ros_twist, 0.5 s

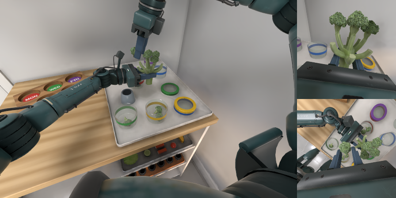R 501 -155 1089, 17 22 -96, 79 -61 0, 31. L 557 -223 964, 0 -99 -10, -100 0 0, 33. Base. Head -21 43. Camera 106 -31 1264, 68 -27 -68, -37 -93 0

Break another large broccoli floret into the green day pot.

right_twist: {linear: {x: -0.103, y: 0.129, z: -0.145}, angular: {x: 0.14, y: -0.14, z: -0.75}}
right_gripper: {position: 0.021}
left_twist: {linear: {x: 0.000, y: 0.000, z: 0.000}, angular: {x: 0.00, y: 0.00, z: 0.00}}
left_gripper: {position: 0.020}
cmd_vel: {linear: {x: 0.000, y: 0.000}, angular: {z: 0.000}}
head: {pan: 0.00, tilt: 0.00}
